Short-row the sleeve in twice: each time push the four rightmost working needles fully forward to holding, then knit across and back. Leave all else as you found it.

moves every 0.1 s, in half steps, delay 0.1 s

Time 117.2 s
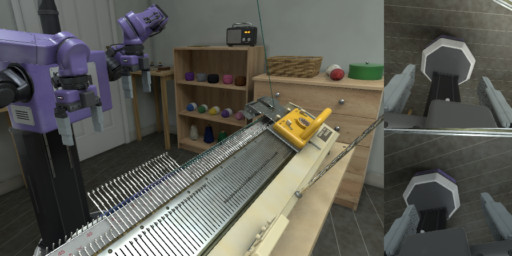C520 R424567410500600500457500410094e352501369 L450552471500600500457500410094e459487554

hold
R499498496501496502500 L498500504
R497496490502488506500 L496500508
R494492482506480511500 L495500514
R493490478508472514500 L495500516
R492488473511466514500 L493500521
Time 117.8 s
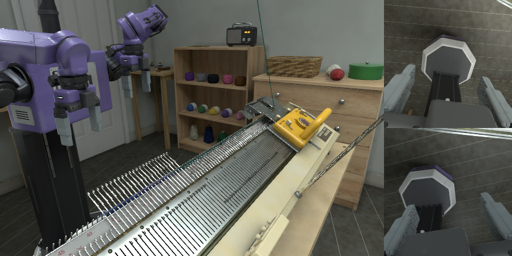C520 R424566407494600503467501406094e352502369 L449552473500600500457500410094e458487556

R491486472512464516460 L490500523
R491486472514464515460 L490500526
R489484473515464513460 L489500529
R490486475519462511460 L490500533
R490484475519462508466e502516493 L489500534
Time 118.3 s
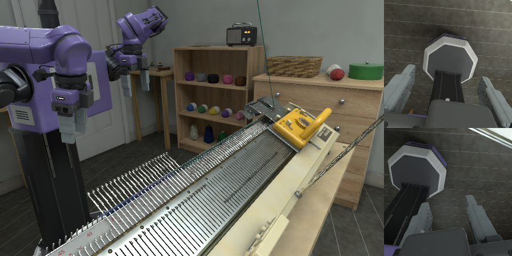C520 R421563400482598511496511401023e352504368 L447552479500600500457500410094e458488562

R492484476519464508500e504516492 L487498535
R492484476521464507500 L487498535
R492484476521464504500 L487500538
R494484476522464503500 L487502538
R494484476521466501500 L487500535
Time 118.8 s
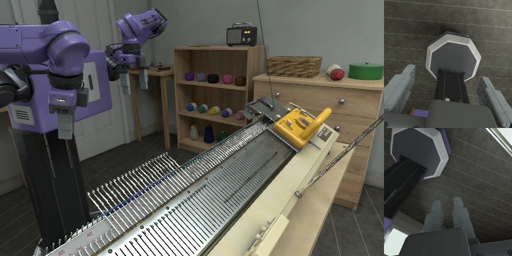C520 R420559395473594521523527407018e352507366 L444552487500600500457500410094e456490571

R494484476523466500500 L487500533
R492486476524466499500 L490500530
R492486476523466497500 L491500527
R493486478525466496500 L491500525
R496484478524466494500 L492500522
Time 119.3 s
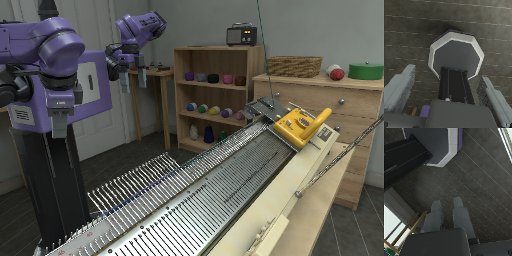C520 R418555389467590530547543423018e353509366 L441552494500600500457500410094e454492577

R497486480521470494500 L492500519
R497490482516476495500 L495500516
R497494490512486496500 L497500512
R498496494506494498500
hold
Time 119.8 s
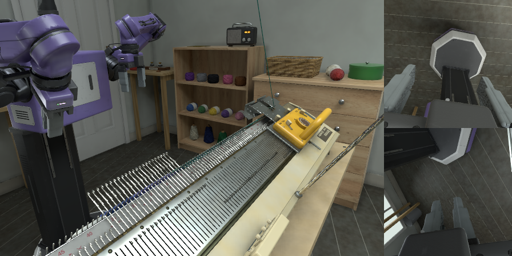C520 R417553386465587536561550438018e353510365 L440552498500600500457500410094e453494581

hold
hold
B501500500
B506500501
B516500504
L502500499 B527500506
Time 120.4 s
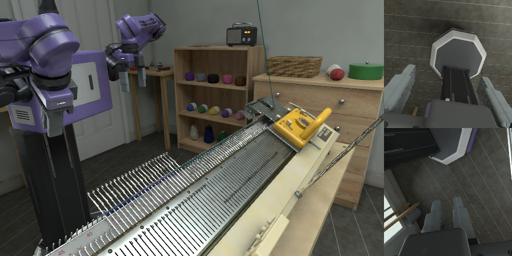C520 R419553385465587535561550438018e356509364 L442552497501600500458500409094e455494580

B538500509
B547500511
B555501513
B561501515
B566501515
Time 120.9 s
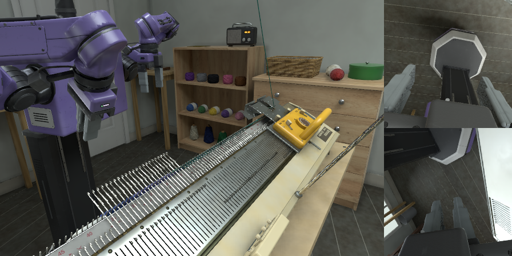C520 R447553377464587534564550441018e384509354 L465552490501600500461500408094e474494573

B569501514
B570501515
B570501516
B568501515
B564501514
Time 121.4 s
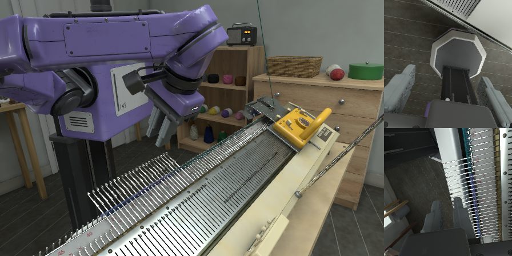C520 R487553367462587532567550445018e425509341 L499552481500600500467500406094e503494565

B558501513
B551501511
B542501509
B532500506
B522500504
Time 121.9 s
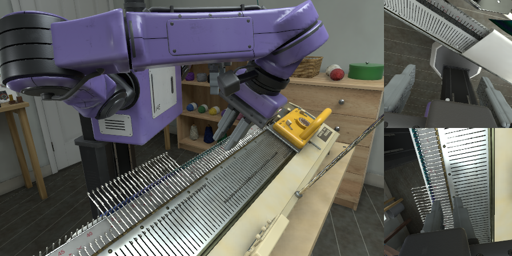C520 R515553362460586530569550447018e454509333 L522552476500600500470500405094e523494560

B511500502
hold
hold
hold
hold
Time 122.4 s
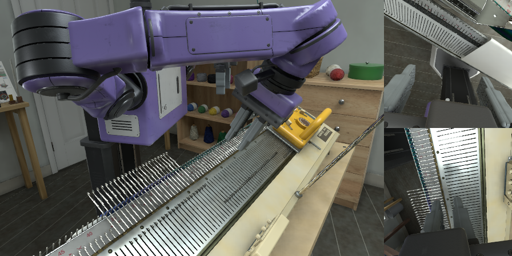C520 R517553362460587530569550448018e457509332 L524552475500600500471500404094e525494559

hold
hold
hold
R498514501
R500534503
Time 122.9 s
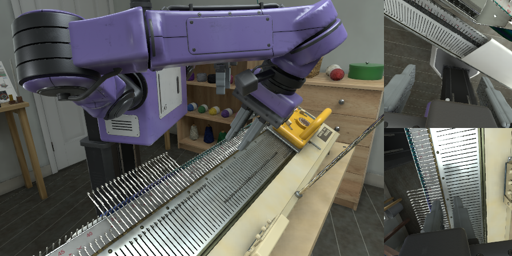C520 R518553362460587530569550448018e457509332 L524552475500600500471500404094e525494559

R498560504
R498578504
R496592505
R498598507
R496590508
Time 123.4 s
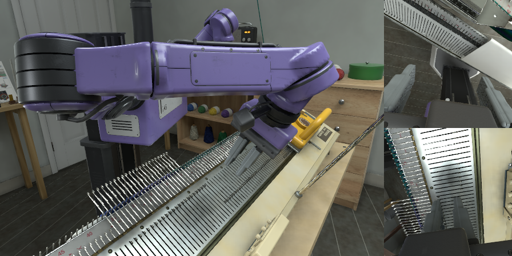C520 R517569362460586530569550448018e457515330 L524552475500600500471500404094e525494559

R496574508
R495554506e498526494
R492542506
R491532507
R489526509500502500500
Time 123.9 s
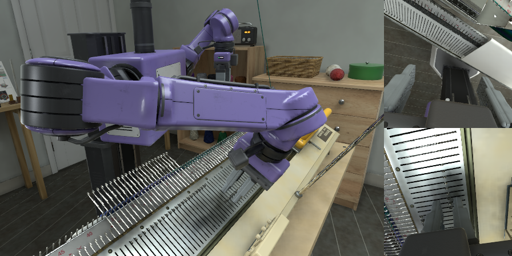C520 R516585364460587530569550448018e457522328 L524552475500600500471500404094e525494559

R492516506
R497508502
hold
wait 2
R498498501
R496496505
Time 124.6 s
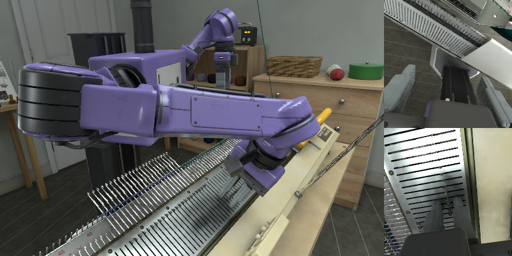C520 R515587365460587531568550447018e457523328 L524552475500600500471500404094e525494559

R489490511
R482486516
R473480521
R468478524
R467476526
